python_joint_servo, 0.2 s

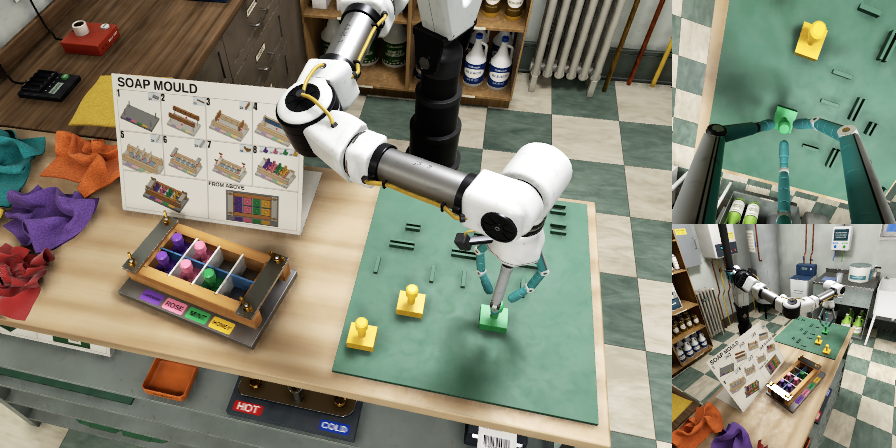R joints 51 70 -43 84 -104 97 78, 504 -483 87, 0 0 -100, -33 94 0, 31, tips 0 -22 200, 19 11 200, -19 11 200. Torso joints 397. Base. Camera 708 -1007 914, -49 42 -76, 70 71 -6
arm.servo_j([0.883, 1.229, -0.749, 1.465, -1.811, 1.686, 1.364])
arm.gripper.move(0.031)
arm.move_thumb(0.000, -0.022, 0.200)
arm.move_index(0.019, 0.011, 0.200)
arm.move_middle(-0.019, 0.011, 0.200)
torso.move(0.397)
base.move(0.000, 0.000, 0.000)

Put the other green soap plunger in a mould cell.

arm.servo_j([0.856, 1.227, -0.756, 1.461, -1.815, 1.651, 1.363])
